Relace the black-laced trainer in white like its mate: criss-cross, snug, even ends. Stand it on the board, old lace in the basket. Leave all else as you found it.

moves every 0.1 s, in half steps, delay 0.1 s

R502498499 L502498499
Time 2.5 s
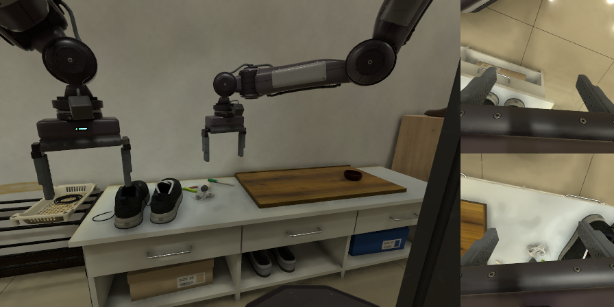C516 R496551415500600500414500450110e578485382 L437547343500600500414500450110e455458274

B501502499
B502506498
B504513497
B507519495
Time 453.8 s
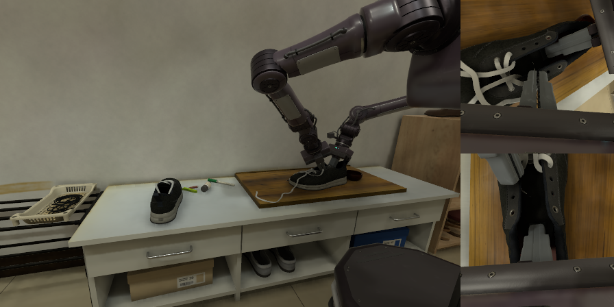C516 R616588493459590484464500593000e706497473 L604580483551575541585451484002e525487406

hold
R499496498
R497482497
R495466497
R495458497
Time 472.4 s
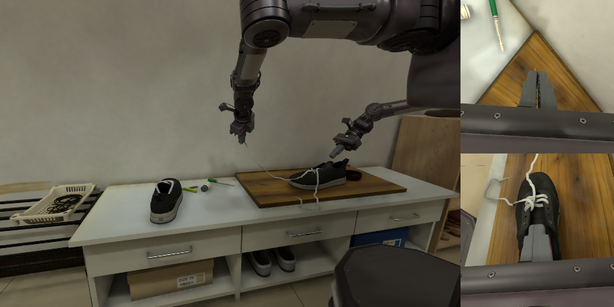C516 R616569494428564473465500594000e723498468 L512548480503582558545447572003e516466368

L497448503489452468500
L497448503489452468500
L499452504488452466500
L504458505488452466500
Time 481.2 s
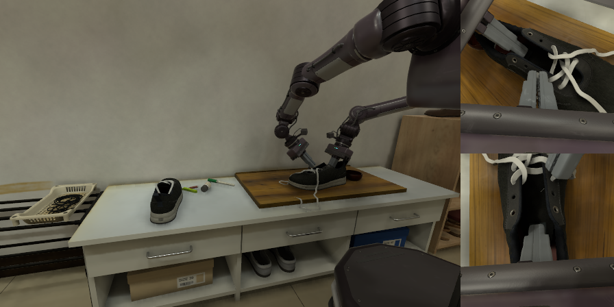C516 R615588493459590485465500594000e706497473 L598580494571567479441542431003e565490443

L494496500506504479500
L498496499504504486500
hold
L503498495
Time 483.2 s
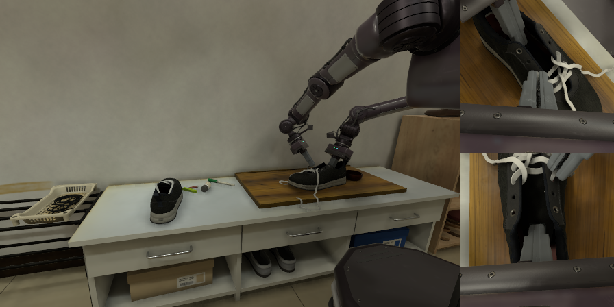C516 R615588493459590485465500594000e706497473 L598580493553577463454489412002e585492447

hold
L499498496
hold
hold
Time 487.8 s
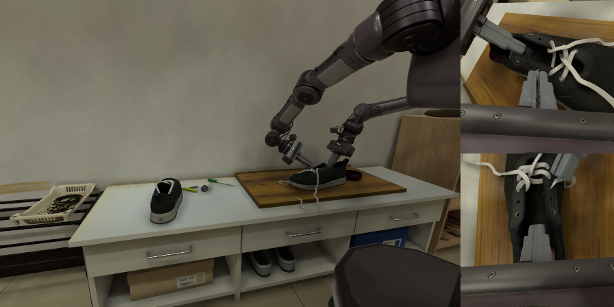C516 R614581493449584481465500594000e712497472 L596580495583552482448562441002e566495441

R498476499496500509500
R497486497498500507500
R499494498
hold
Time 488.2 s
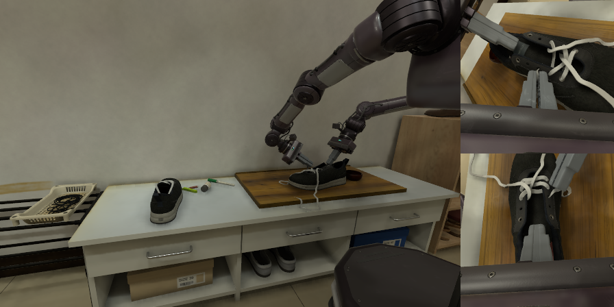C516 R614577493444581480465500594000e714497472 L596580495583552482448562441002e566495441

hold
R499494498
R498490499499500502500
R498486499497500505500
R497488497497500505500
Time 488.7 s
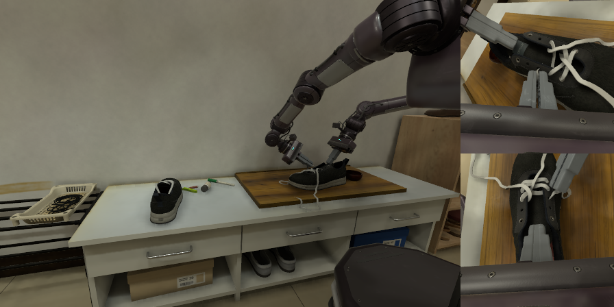C516 R614576493443580479465500594000e715496472 L596580495583552482448562441002e566495441

R499492496
hold
hold
hold
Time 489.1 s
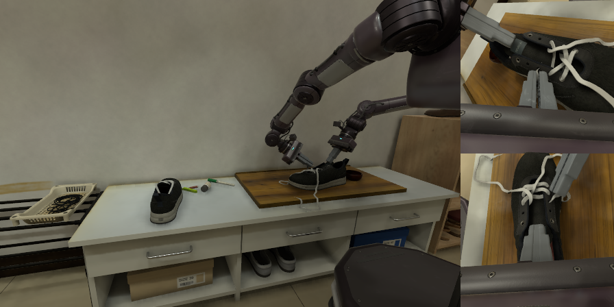C516 R613575492442579478465500594000e715496472 L596580495583552482448562441002e566495441

hold
hold
R499498498
hold
R499498498
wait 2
L501498498505500509500
L503496497509502518500
L503494495510504520500e484480503
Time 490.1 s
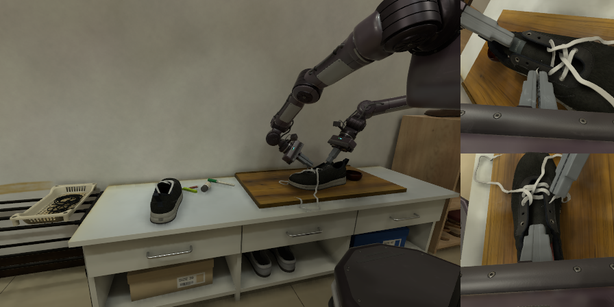C516 R613575492442579478465500594000e715496472 L596580495580558483444561444002e564492442

L504496493508504521500
L504498493508504521500
L502496493509504522500
L502496493509502522500
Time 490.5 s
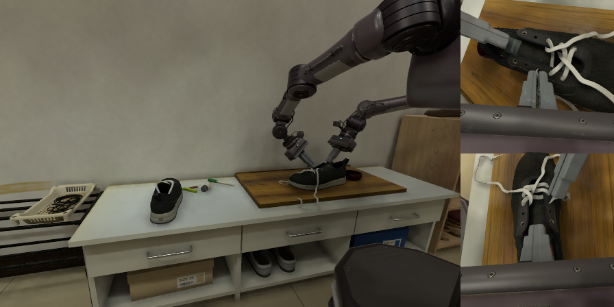C516 R613575492442579478465500594000e715496472 L597579495569571485433555450002e556490439

L505498494510502520500
L505500494509502518500
L503500497509502518500
L501498498505502511500
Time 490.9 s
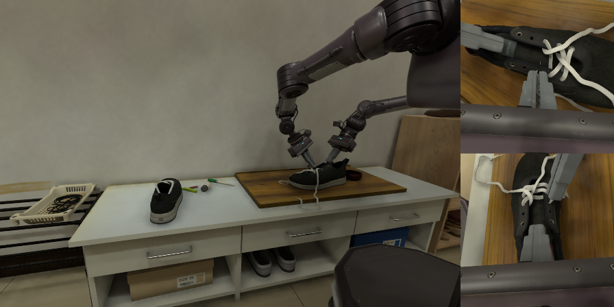C516 R613575492442579478465500594000e715496472 L597579494557581490425548454002e548490434

L501498498
hold
hold
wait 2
L503500495506496505500
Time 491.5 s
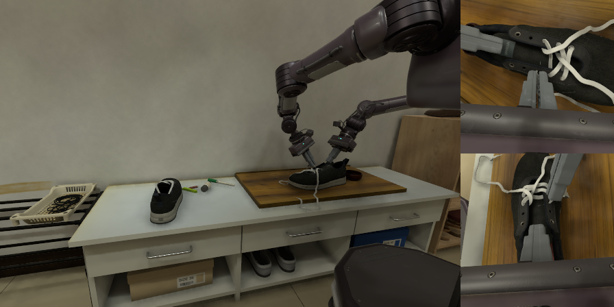C516 R613575492442579478465500594000e715496472 L597579494556582490424547455002e548490434

L503500495511492509500
L503500495513490509500
L503500497513490509500
L503500497513490509500e477498480
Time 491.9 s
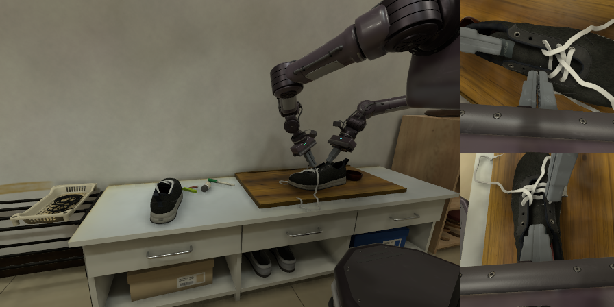C516 R613575492442579478465500594000e715496472 L598580493552586500424546454002e541491427

L505498494513492509500
L505498494513492509500
L503500497510492507500
L501498498506494505500
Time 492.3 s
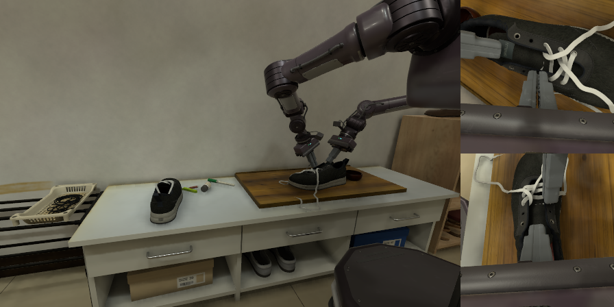C516 R613575492442579478465500594000e715496472 L599580493545588511424545453002e536491422

L501498498
hold
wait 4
L500500500
hold
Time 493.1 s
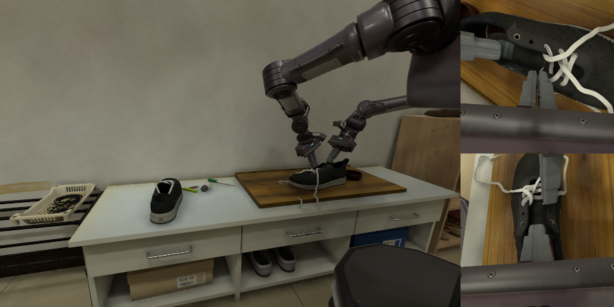C516 R613575492442579478465500594000e715496472 L599580493544589513424545453002e536491422

hold
L499498498502500501500
hold
R497494497500500506500 L499498498500500500510
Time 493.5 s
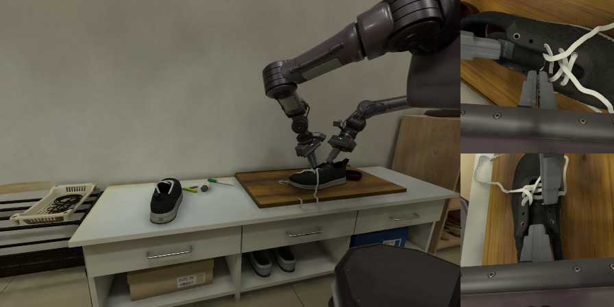C516 R613575492442579478465500594000e715496472 L599580493544589514424545453002e536491421

R488488495494500516500 L502498499500500500507
R483486492490500524500 L502498499500500500500
R483484492491500526500
R488488493494500521540
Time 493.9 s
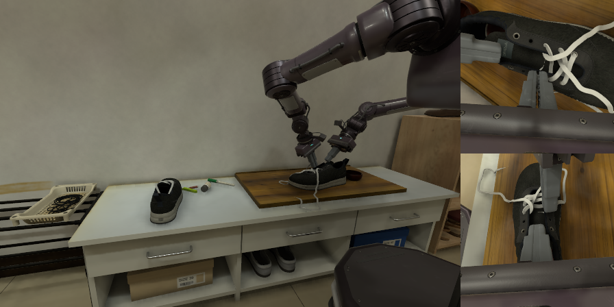C516 R610573491433569475465500594000e717499470 L599580493544589514424545453009e536491421

hold
R498498499
hold
hold
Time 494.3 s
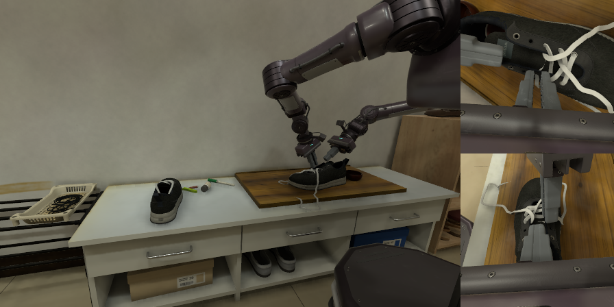C516 R609572491428564473465500594005e718500469 L599580493544589514424545453009e536491421

R501498498
hold
hold
L498494499
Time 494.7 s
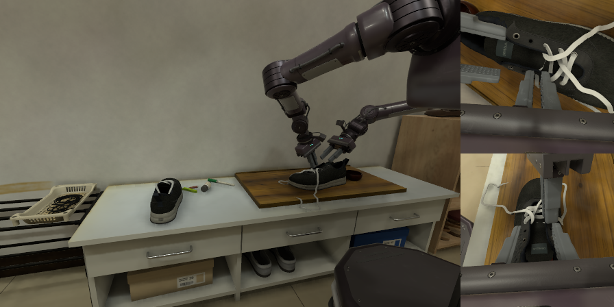C516 R609571491428564473465500594040e718500469 L599580493544589514424545453009e536491421

L494484495
L496478493501504504505
L502482491503510510500
R502502499 L509490489505516515504
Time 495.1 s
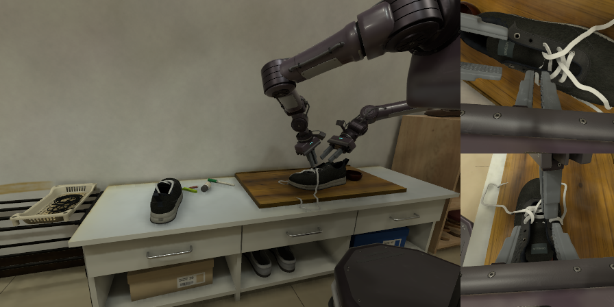C516 R609571491428564473465500594040e718500469 L598577492542590513422543455009e535489421

R502512499 L516494485506520521500
R499518498 L517496487506518519500
R499518498
R501514498 L501500498501502502500
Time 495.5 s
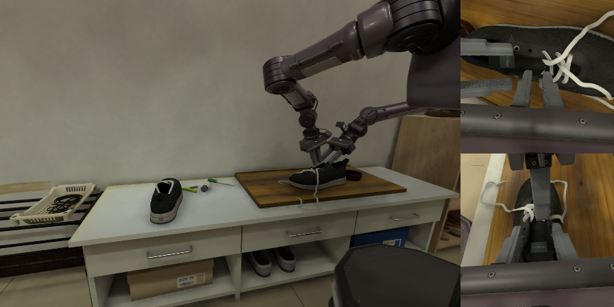C516 R609574491428564473465500594040e716501469 L601576489532594512412534467014e537488424

R501506498
hold
hold
hold
hold
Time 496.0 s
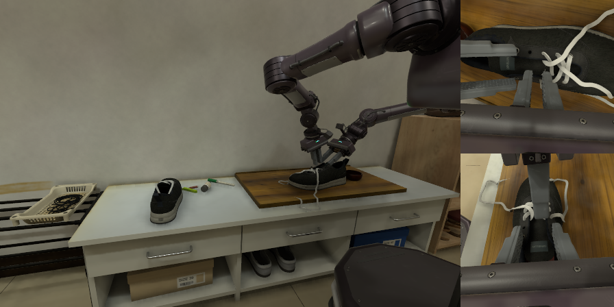C516 R609575490428564473465500594040e716501469 L601576489532594512412534467013e537488424

L499506496488504495500
L498512492477510492497
L496512493474512491500
L496510495476510490500
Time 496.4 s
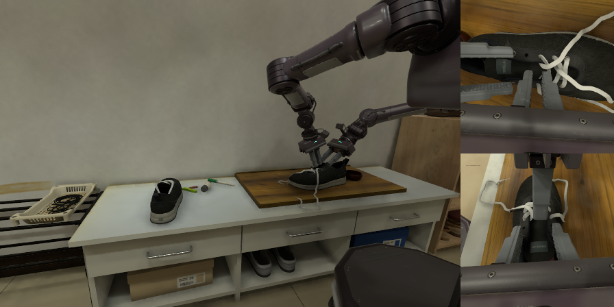C516 R609575490428564473465500594040e716501469 L600578488537593497412534468013e541488429

L501512496486504494500
L505514496
L507516494
L507516496
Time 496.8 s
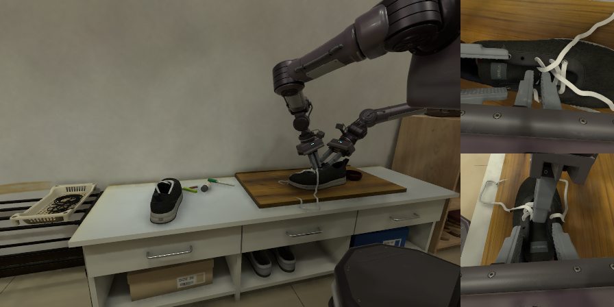C516 R609575490428564473465500594040e716501469 L601582488539591491412535467010e545489432

L505510496
hold
L503502497500500500490
hold
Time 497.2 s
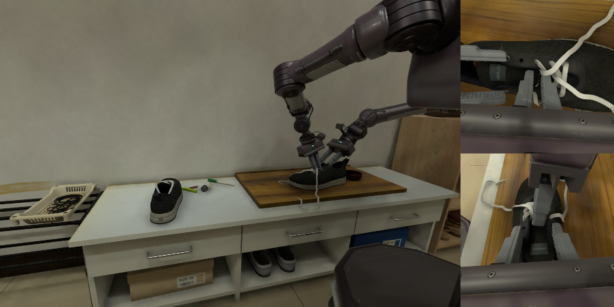C516 R609575490428564473465500594040e716501469 L601583488539592491412534467010e546490432

hold
hold
hold
hold
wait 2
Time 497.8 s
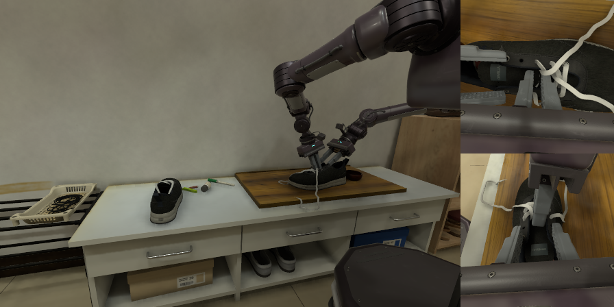C516 R609575490428564473465500594040e716501469 L601583488539592491412534467003e546490432

hold
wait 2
L501498498500502500510
hold
hold
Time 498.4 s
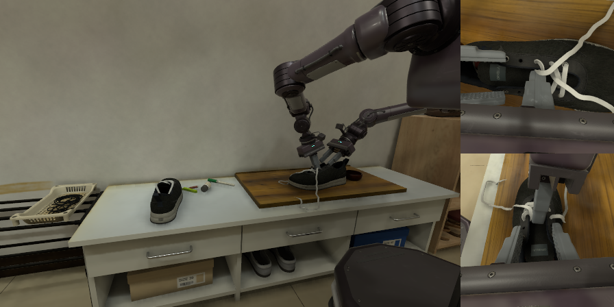C516 R609575490428564473465500594040e716501469 L601583488539592491412534468000e546490432

hold
L501500498
hold
L498494499
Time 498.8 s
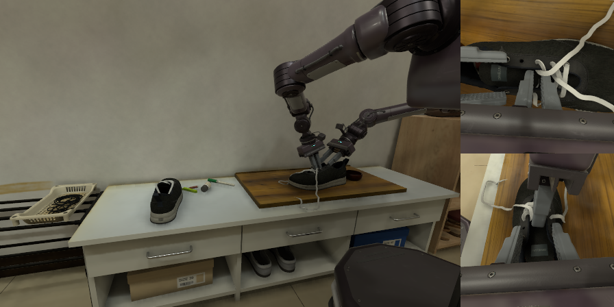C516 R609575490428564473465500594040e716501469 L601583488539592491412534468010e546490432

L496486499
L494480502505498503500
L497478505514494506500
L500480506523490508503
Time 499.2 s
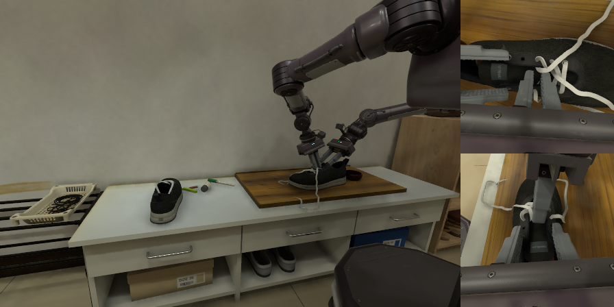C516 R609575490428564473465500594040e716501469 L600580489537593496412534468010e543489430

L502480506528490509500e466494468
L503484503521492508500e477494480
L502492501e491498492
hold
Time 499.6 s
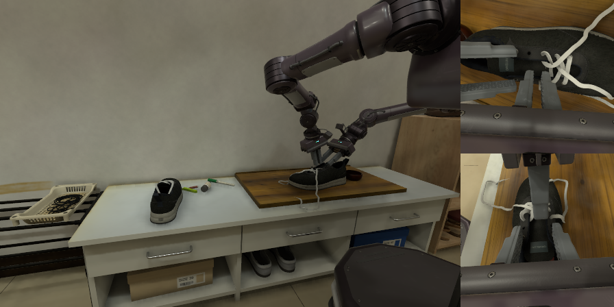C516 R609575490428564473465499594040e716502469 L601577489532594511412534467013e537488425

hold
L502498499502500499500
hold
L499498498500500500500
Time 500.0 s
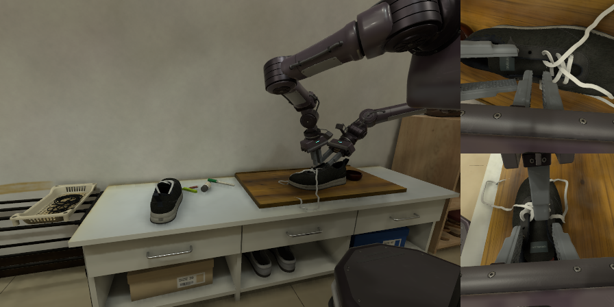C516 R609575490428564473465500594040e716502469 L601577490532594512412534468013e537488424

hold
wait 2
L507510494488504495497
L512520490477508492500
L510522493482508495500
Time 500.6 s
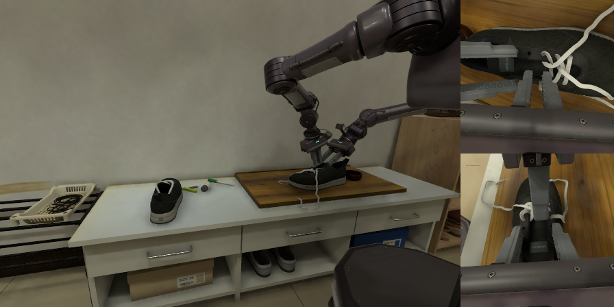C516 R609575490428564473465499594040e716502469 L601578489535594505412534467013e540489428

L507516496493504498500
L501510496498500499500
L493506496
L490504495
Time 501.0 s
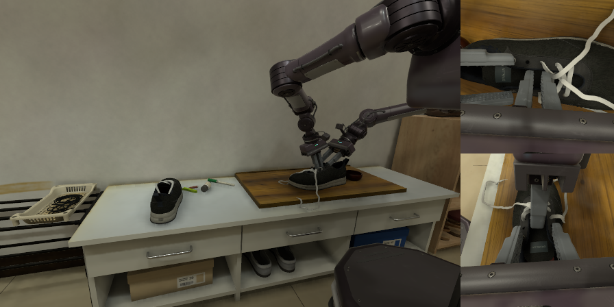C516 R609575490428564473465500594040e716502469 L602582488537593499412534467010e542490429

L490504495
hold
hold
hold
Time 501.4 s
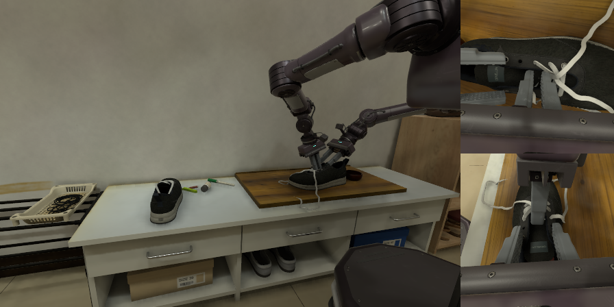C516 R609575490428564473465500594040e716502469 L601582487537593499412534467010e542490428

L502502499
L502506499500500500490
L502506499
hold
hold
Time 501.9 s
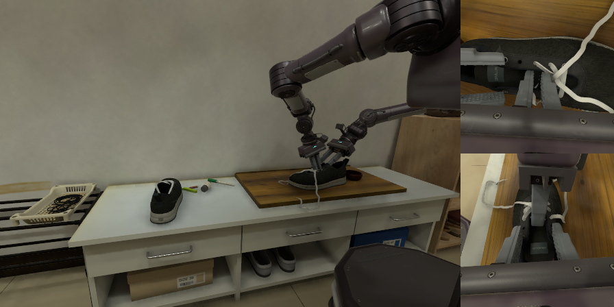C516 R609575490428564473465500594040e716502469 L601583488537593499412534467003e542491428

L502498499
hold
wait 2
L499492496488506495500
L498484492476510490500
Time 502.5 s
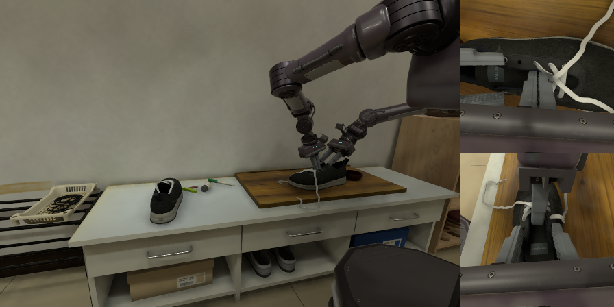C516 R609575490428564473465500594040e716502469 L601583487537593497412534467001e544490430

L498482492472510491500
L500484487477510492500e546480543
L499484484487512498500e527476529
L496484480495516504500e513476517
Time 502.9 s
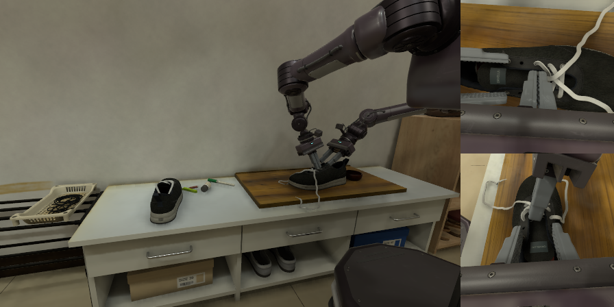C516 R609575490428564473465500594040e716501469 L601580486542588478411534468001e551486437

L493486477505530511500e505474511
L489484476516542518500e497458511
L484484475519546522500e495452510
L485484477519546522500
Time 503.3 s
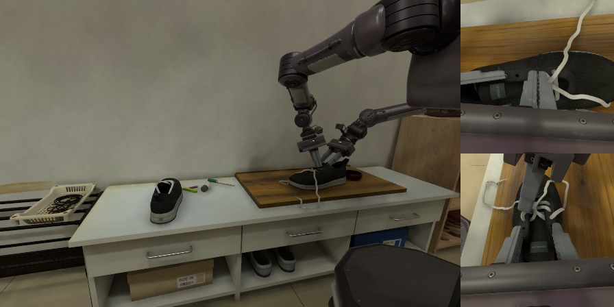C516 R609576490428564473465500594040e716501469 L599577481527593475404526494001e550478439

L484484480519548522500
L480482481519548522500
L476482482517544524500
L472482483515542529500e517450516
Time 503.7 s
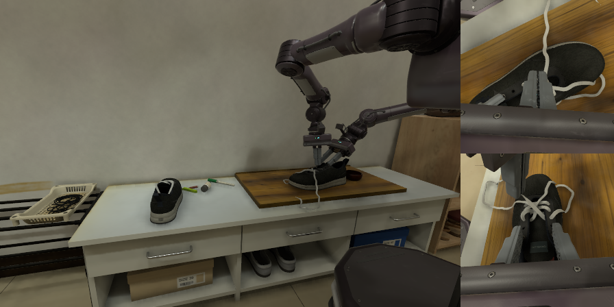C516 R609576490428564473465500594040e716501469 L594573477503599484405508531001e548471439

L468480484513542531500e525444520
L465480487514542533500
L463480486514540533500
R503502503 L466480489515540531500
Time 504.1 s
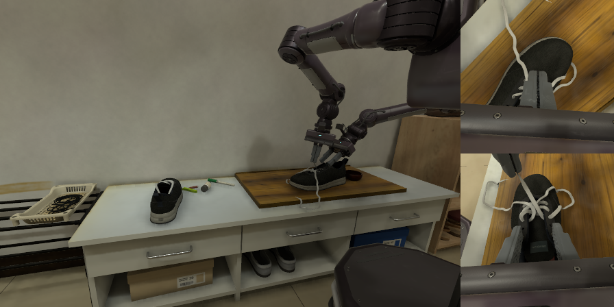C516 R609576490428564473465500594040e716501469 L587569474476597499422481559001e553461442

L466480491514542533500
L466480491514542533500
L468478491515540531500e529478512
L469478493515540531500e547464518
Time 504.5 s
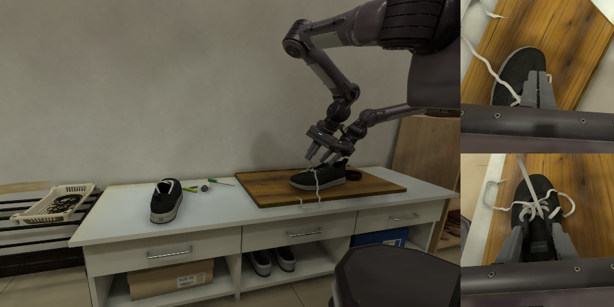C516 R609576490428564473465500594041e716501469 L579565472456587520451458576001e557456445

L469478493516540533500e554472520
L466474489513538531500
L449464482508524521500
L429456473503508512500
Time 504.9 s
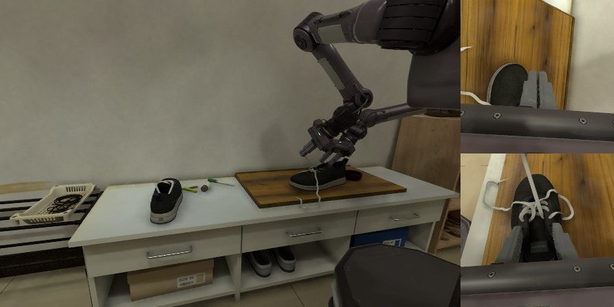C516 R609576490428564473465500594041e716502469 L572560470447573544486442580001e563450446

L422452469500502508500
L422452469498502509500e443450456
L423450471500500508500e431456443
L423450471500500508500e404476420
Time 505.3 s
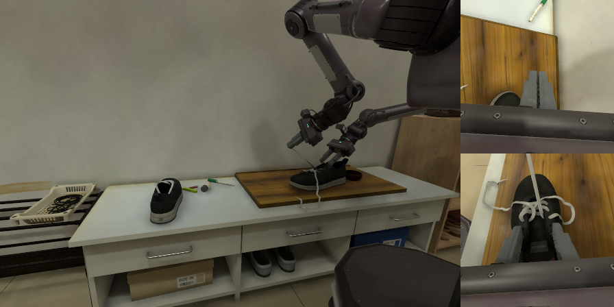C516 R609576490428564473465500594040e716502469 L555549464444569545492441580001e549440436

L422452469500502508500e386496394
L422452469500502508500e387508371
L429456473500502508500e399522355
L437460477500502506500e419538345
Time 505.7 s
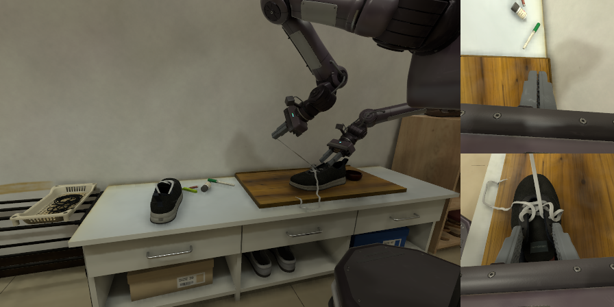C516 R609576490428564473465500594041e716501469 L538538458441566546497441580001e525441408

L444464479500500506500e439552341
L450466479500500506500e462568349
L457470481e481586351
Re496504499 L466476483e500596365
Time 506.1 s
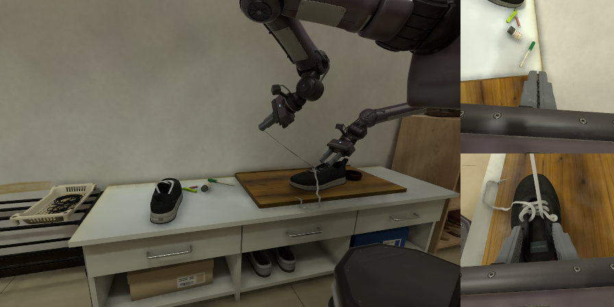C516 R609576490428564473465500594041e715500468 L526531454439564547500440580001e515457373

L465480479e517586393
L480486487e515558437
L494486500502502501500e510536464
hold
